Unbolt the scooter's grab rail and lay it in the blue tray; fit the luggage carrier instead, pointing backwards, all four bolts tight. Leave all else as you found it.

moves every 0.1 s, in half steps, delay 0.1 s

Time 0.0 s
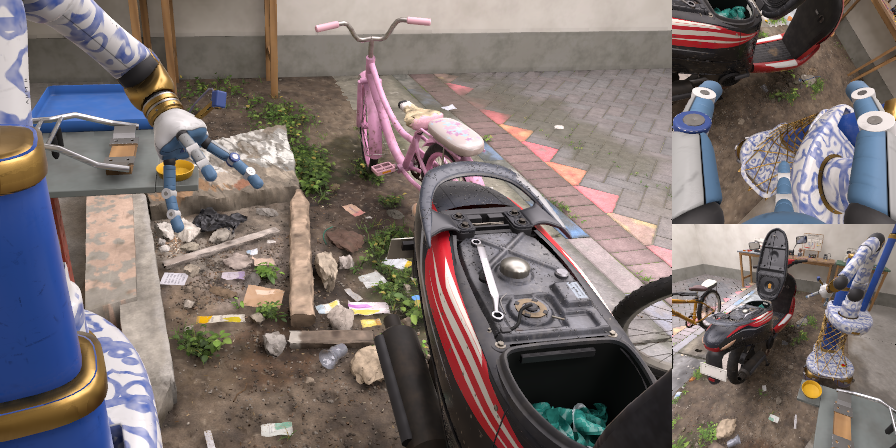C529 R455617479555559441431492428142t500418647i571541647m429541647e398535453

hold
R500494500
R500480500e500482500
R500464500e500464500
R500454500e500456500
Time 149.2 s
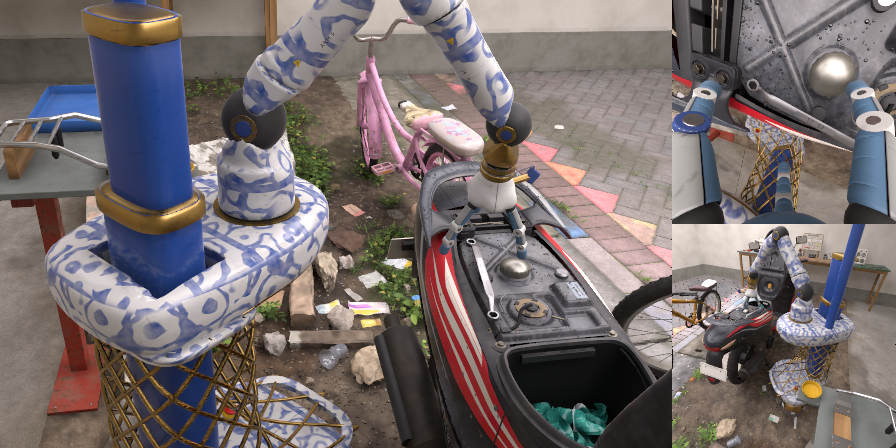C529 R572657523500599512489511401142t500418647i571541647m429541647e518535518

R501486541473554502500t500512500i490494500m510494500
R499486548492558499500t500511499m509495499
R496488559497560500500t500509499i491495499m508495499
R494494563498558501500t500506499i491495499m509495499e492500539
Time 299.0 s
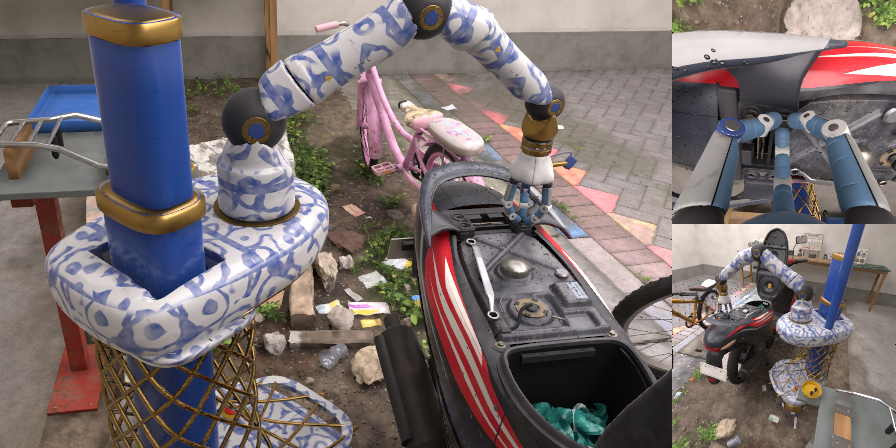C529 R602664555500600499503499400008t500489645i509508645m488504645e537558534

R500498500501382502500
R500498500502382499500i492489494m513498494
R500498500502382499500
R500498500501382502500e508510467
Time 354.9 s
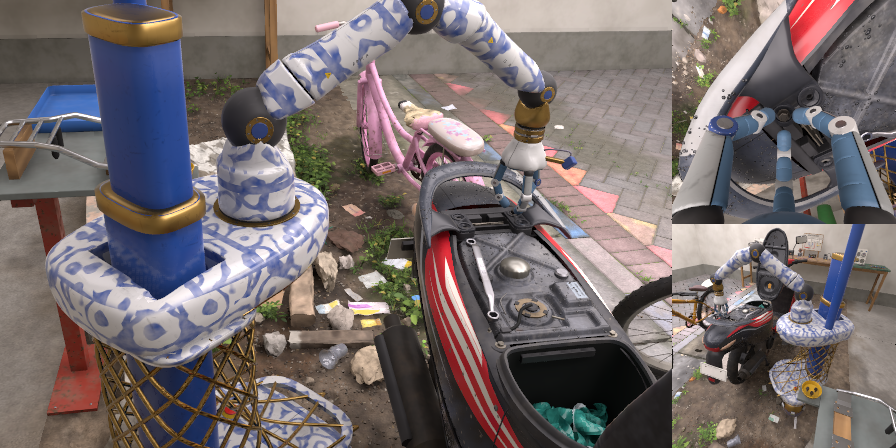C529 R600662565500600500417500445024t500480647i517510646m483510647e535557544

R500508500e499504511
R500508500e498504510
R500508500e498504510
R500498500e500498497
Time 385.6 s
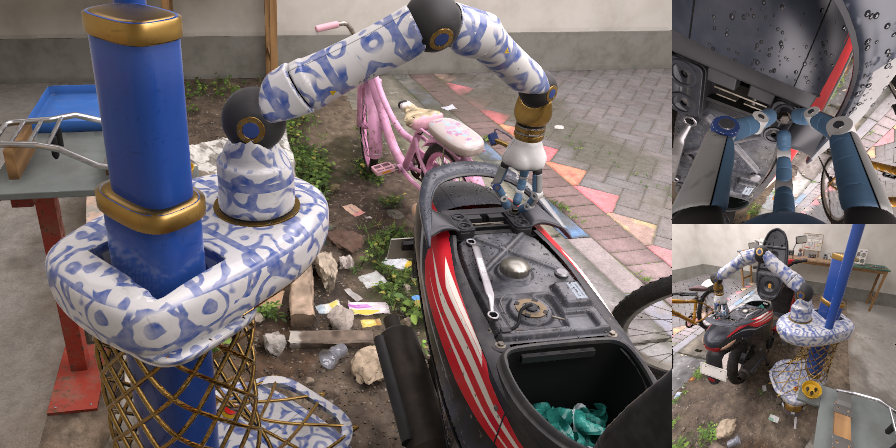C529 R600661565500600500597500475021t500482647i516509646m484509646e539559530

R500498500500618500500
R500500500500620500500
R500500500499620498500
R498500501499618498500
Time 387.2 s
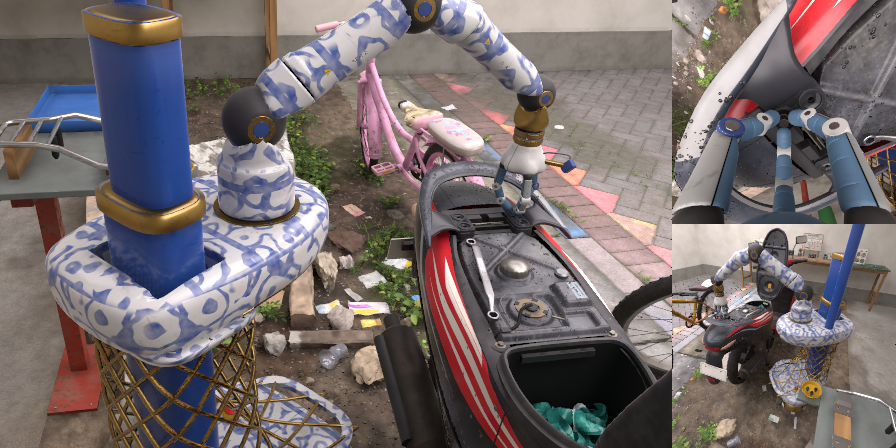C529 R600663565500600500417500445012t500486647i512507647m488507646e534558546

Rt500508496i490494494m508495495
Rt500512494i487493491m511493492
R500498500500490500500
R500498500500446500500t500508496i490494494m508495495
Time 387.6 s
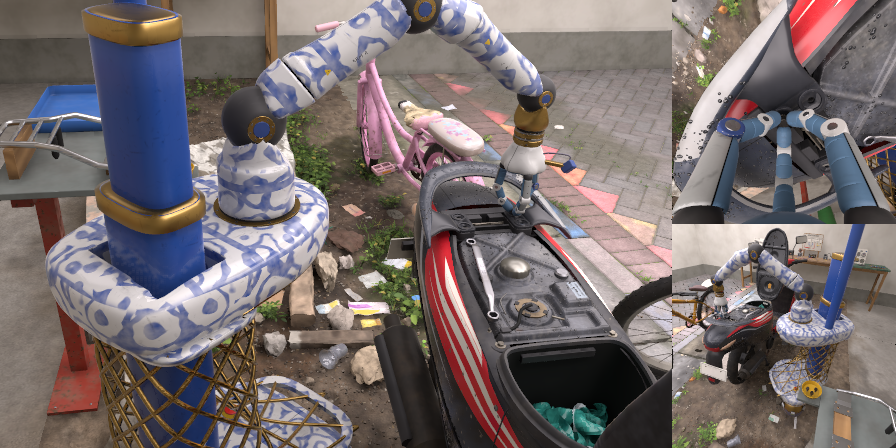C529 R600664565500600500418500442009t500488646i510506646m490506645e534558546

R500498500500402500500t500506497i493495496m506497497
R498496501500386500500t500507497i493493495m508497496
R498496501500384500500t500508496i493491494m510498495e510502465
R498498501501380502500t500509495i491490493m511497494
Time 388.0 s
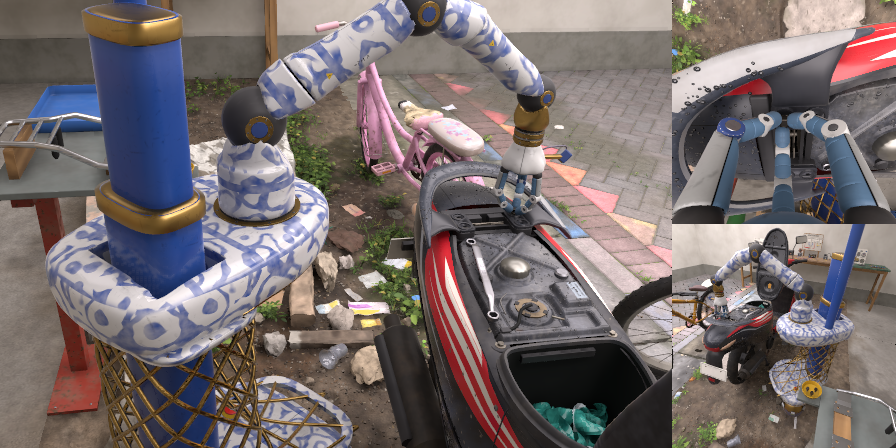C529 R600664565500600499484499401008t500489645i510508645m489505645e536558540

R499496498501380502500t500508496
R500496500503380500500i490489493
R500496500503382500500m511497494
R500496500502382499500e511508467
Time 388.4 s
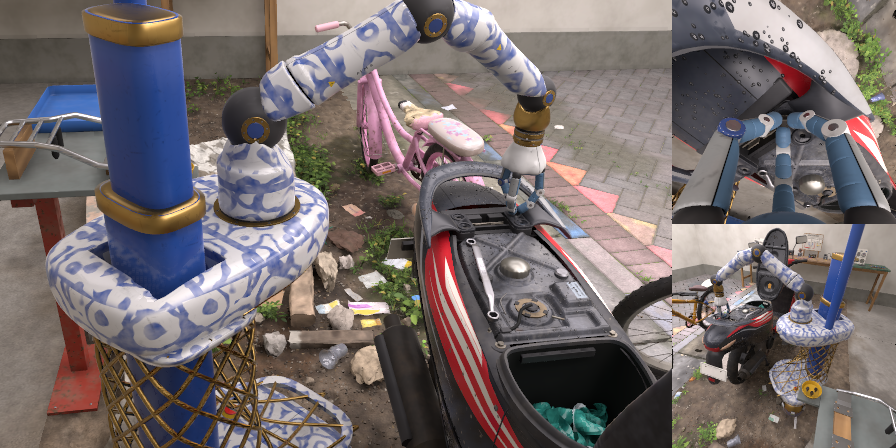C529 R600663565500600500575500434008t500489645i509507645m489505645e538559534

R498498501500380500500
R498498501501382502500
R500496500501380502500
R500496500502382499500i492489493m512498494e511514467
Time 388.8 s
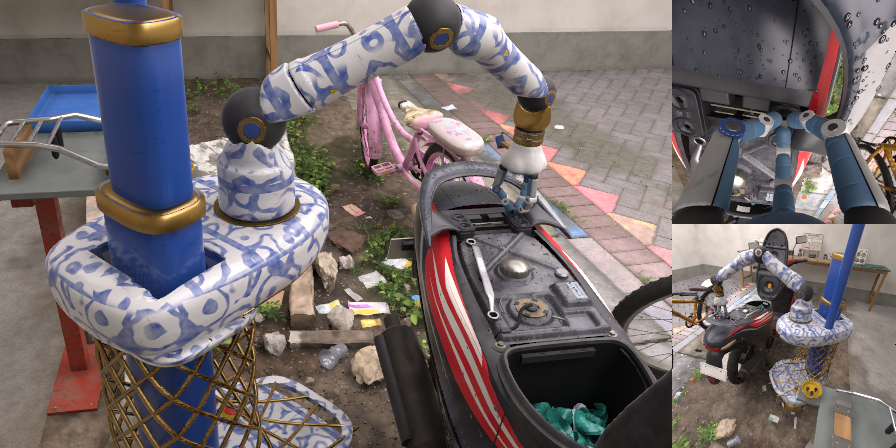C529 R600663565500600500600500507008t500488646i509507645m489505645e540562527

R498496501502382499500
R498496501500382500500
R498498501500380500500
R500498500501380502500
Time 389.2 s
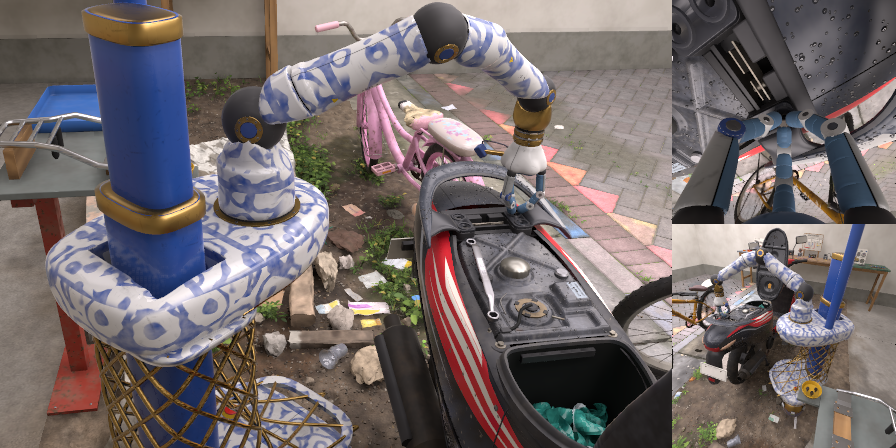C529 R600663565500600500547500588008t500488646i510505645m490506645e542565521

R499498498501380502500e509522471
R497496500500382500500m510496495
R497498500500380500500
R498498501500380500500e507522478
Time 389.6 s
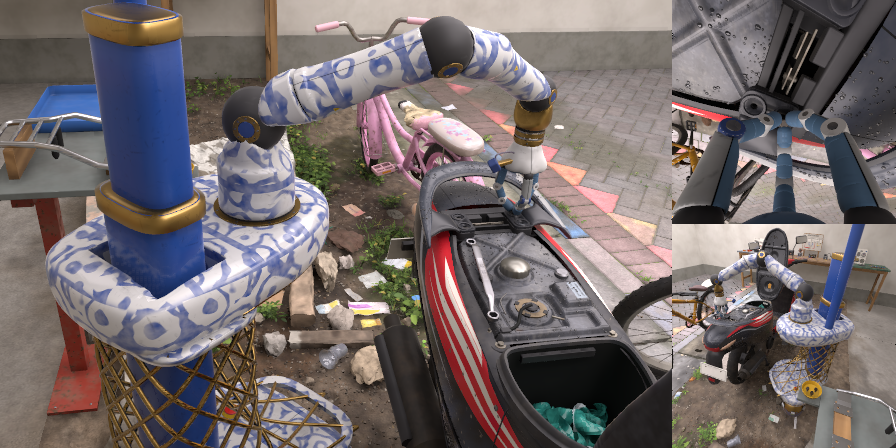C529 R600663565500600500472500596008t500488646i511505645m490506645e544569516

R500498500502380499500
R499498498502382499500t500509495i490493494
R499496498500380500500
R500498500500380500500e506524482
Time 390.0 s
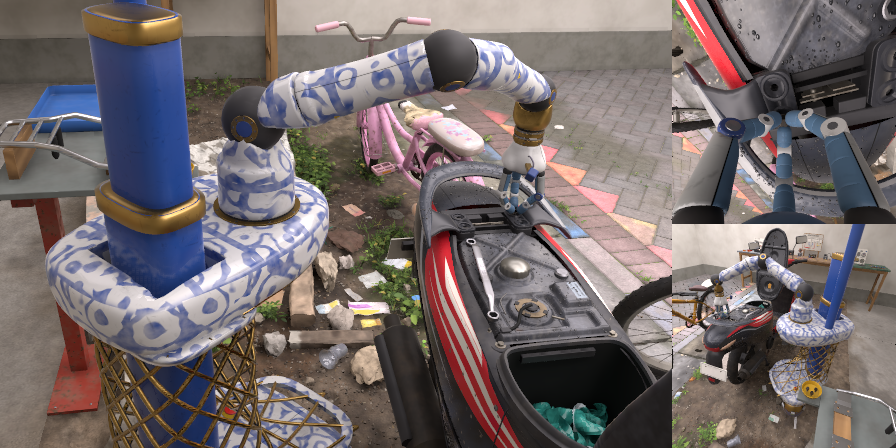C529 R600663565500600500407500537008t500488646i511505645m490506645e545573512

R500498500500392500500
R499498498500436500500
R499498498500478500500
Rt500507497i491494495m507496496
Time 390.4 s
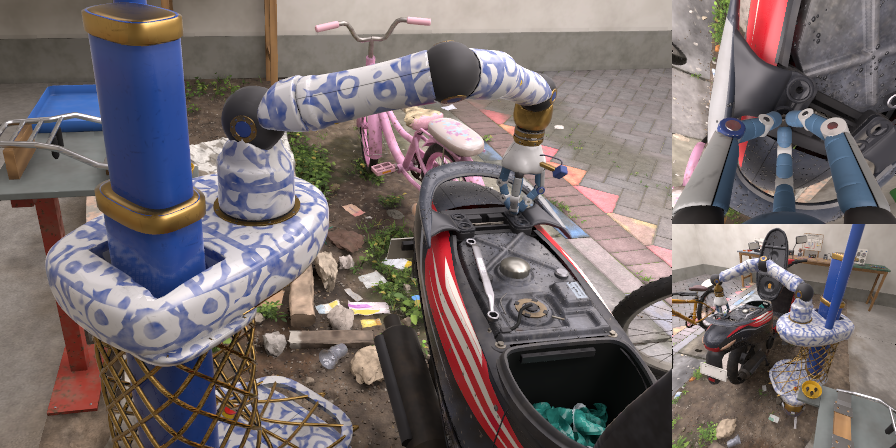C529 R600663565500600500401500487008t500488646i511505645m490506645e546576510

Rt500506497i493495496m506497497
Rt500505498i494496497m505498498
R500498500500500500500t500502499i498499499m502500499
Rt500500499i501500500m500501500
Rt500499500i501500500m499501500
Rt500498500i502501500m499501500
Rt500498500m498501500
Rt500498500i502501500
Rt500498500
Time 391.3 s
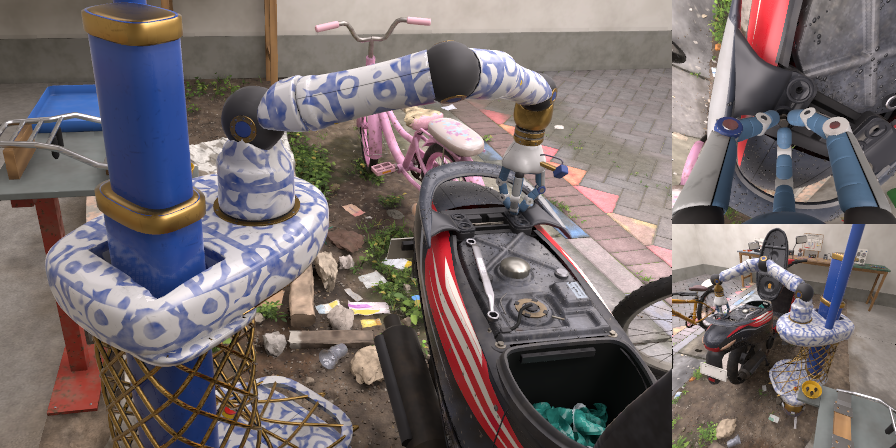C529 R600663565500600500401500487016t500484646i514507646m487508646e546576510

Rt500498500i502502500m498501500
Rt500498500m498501500
R500498500500512500500i502502501m497501501
R500494500500554500500
R500490500500596500500e495482510
R498488501500616500500e492478509
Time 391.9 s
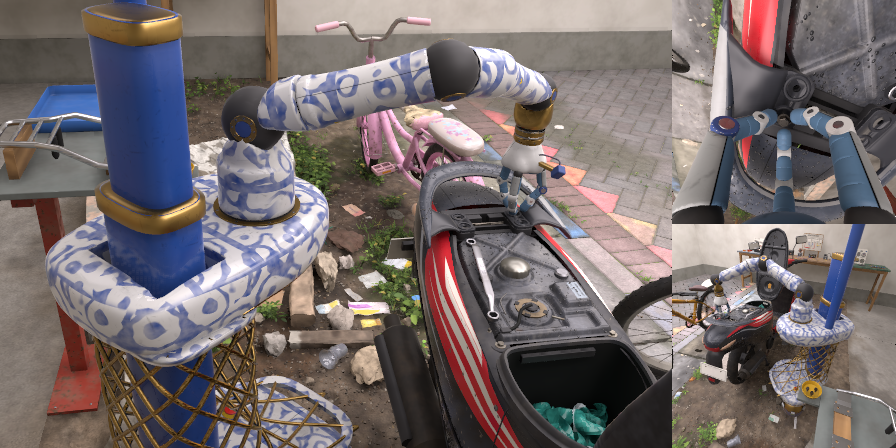C529 R600662565500600500401500514020t500482646i516509646m484509646e545574511

R499490498498620501500t500499501
R500494500498618501500
R501498502500620500500
R500500500500620500500e494482518
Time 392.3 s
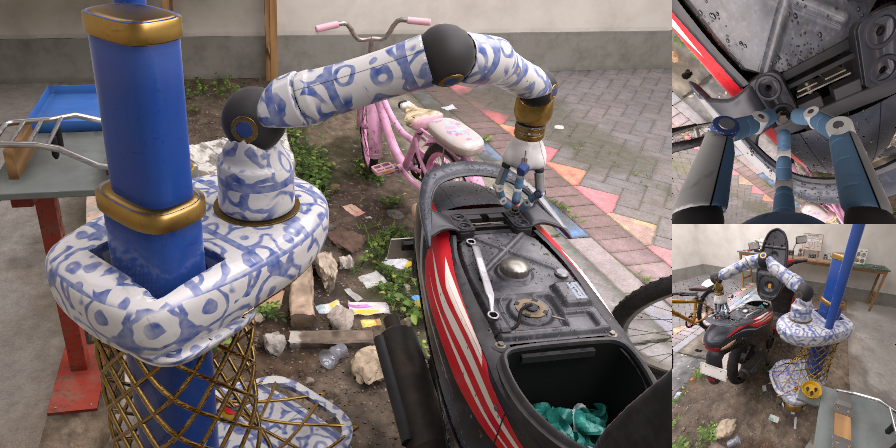C529 R600661565500600500449500586021t500481647i516509647m484509647e543568515

R499500498498618501500
R500500500498618501500
R500498500500618500500e493482522
R500498500499620498500
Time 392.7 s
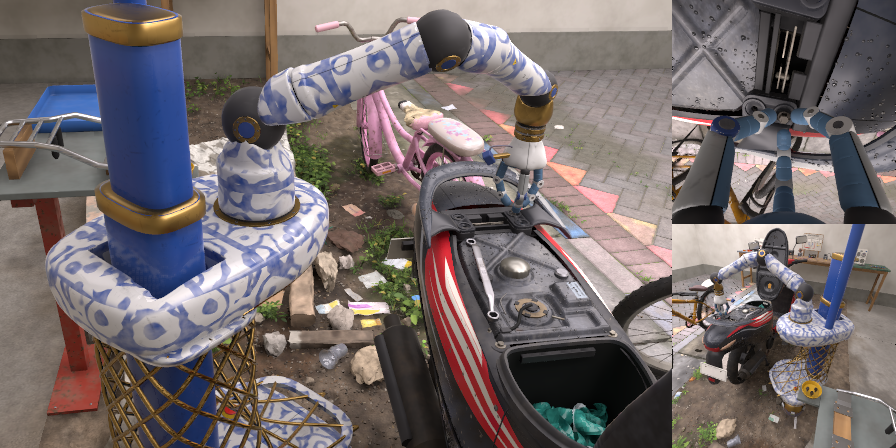C529 R600661565500600500536500593021t500481647i516509647m484509647e542564520

R499500498498618501500
R498500501500618500500e494486524
R500500500500620500500
R500498500500620500500
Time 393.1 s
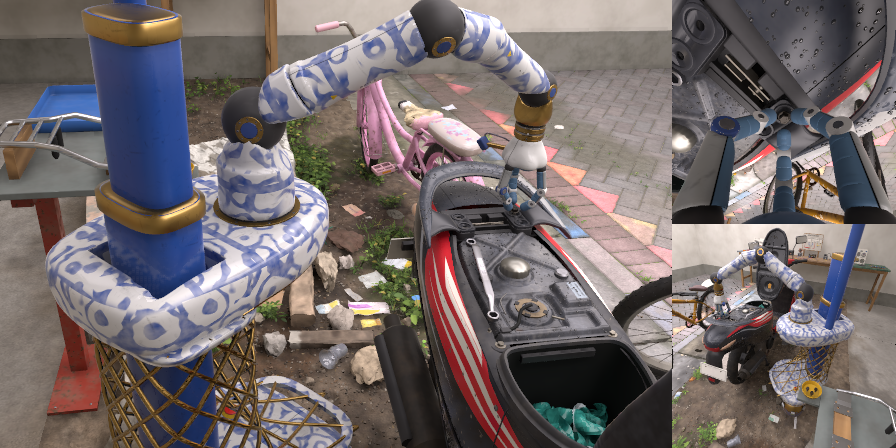C529 R600661565500600500595500530021t500481647i516509647m484509647e540561525

R500500500498620501500
R500500500498620501500e492490528
R500498500499618498500
R500500500499616498500
